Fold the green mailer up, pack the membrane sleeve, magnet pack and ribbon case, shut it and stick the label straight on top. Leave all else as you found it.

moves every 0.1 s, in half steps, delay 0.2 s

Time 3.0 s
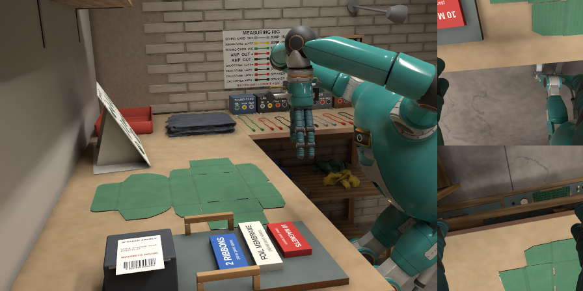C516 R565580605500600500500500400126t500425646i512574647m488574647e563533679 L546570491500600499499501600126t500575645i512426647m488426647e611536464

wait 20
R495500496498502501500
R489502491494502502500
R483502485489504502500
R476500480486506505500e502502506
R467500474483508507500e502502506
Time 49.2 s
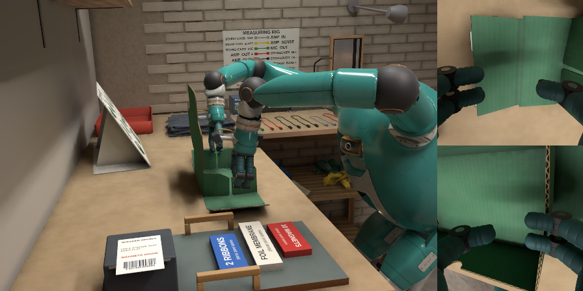C516 R496600577500593463484536592027t500478630i512522631m488521631e536542663 L508599495481597511487486598048t500533629i512469631m488468631e583535452

L497558495499500496500
L497560499
Ri500507504 L496554505501500497500
L494530523e482500513
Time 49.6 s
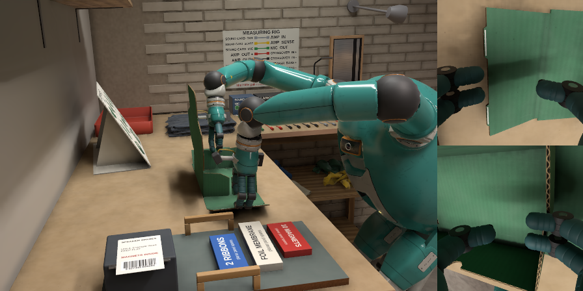C516 R496600577500593463484536592027t500478630i512522630m488521631e536542663 L509611493483598511487486598048t500533629i512468631m488468631e581539451

L491502540
L492476545499500503500
Ri500506504 L492460537499500506500
L492452535502500506500
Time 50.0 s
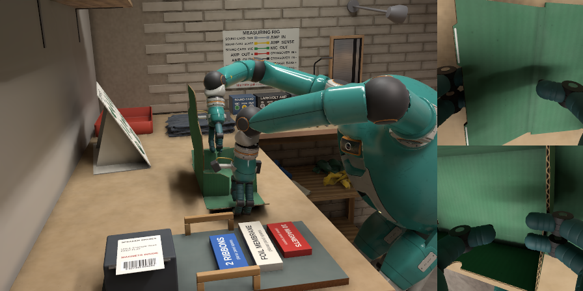C516 R496600578501593463484536592027t500478630i512522630m488521631e536542663 L507610501482598511487486598048t500533629i512468631m488468631e578538454

Rm500508504 L492450537503502508500i500501499
Ri500507505 L493454539504502509500
Ri500507505 L492454542506502508500
L492456545506502508500
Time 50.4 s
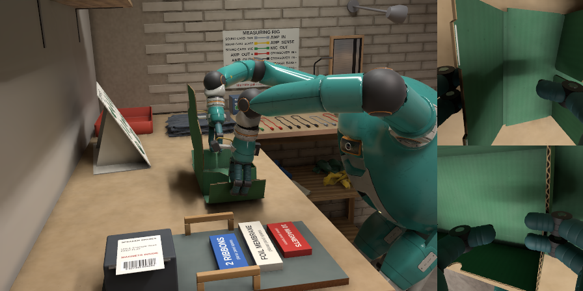C516 R496600578501593463484536592026t500478630i512521630m488521631e536542663 L506599510476596514489483598049t500533629i512467631m488468631e578534456

L491460547506502508500i500502499
Rm500507504 L491466550508502504500i500503499e491482518
L489472554508502502500m500502500
L488478557508502502500
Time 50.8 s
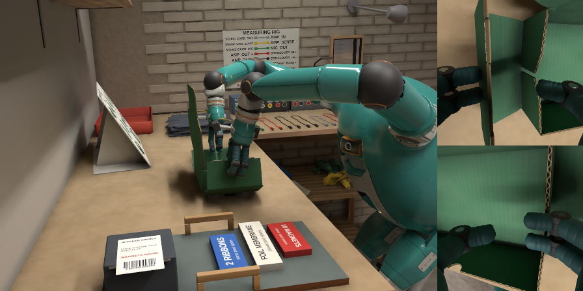C516 R496600578501593463484536592026t500478630i512520631m488522631e535542662 L505591519472594519491478597049t500533629i512468630m488467631e576531459

L489484558i500501500
Ri500509505 L489494561503500501500i500499501
L487504562m500503500
L488516557497498499500e469490543
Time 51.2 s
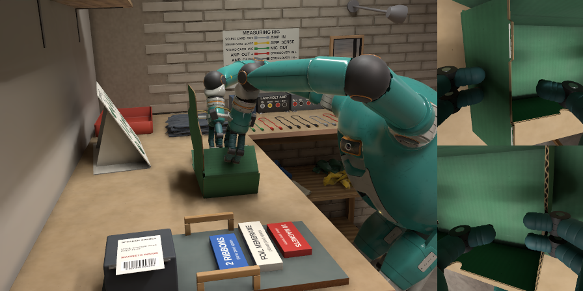C516 R496600578500593464484536592026t500478630i512520631m488522631e535542662 L502586534471593523492474596048t500533629i512469630m488468631e571529465

L488528550492498498500m500502500e468490549
L490544541489496498500e466498550
Ri500510505m500506504 L491556533486496497500m500501500
L493560522483496497500
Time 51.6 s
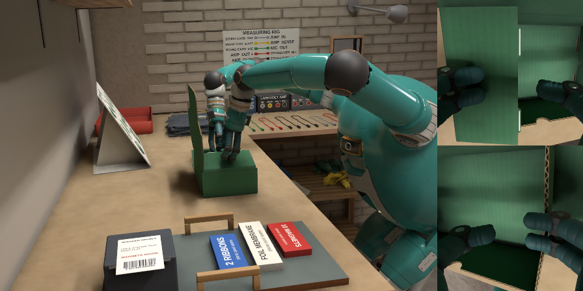C516 R496600578500593463484536592026t500478630i512520631m488522631e536542662 L501593544472595516490481598047t500533629i512468631m488470630e563527476

L494558509484496499500
L495540503492496498500m500499501
L496514498
Ri500510504m500506503 L497478492508502502500
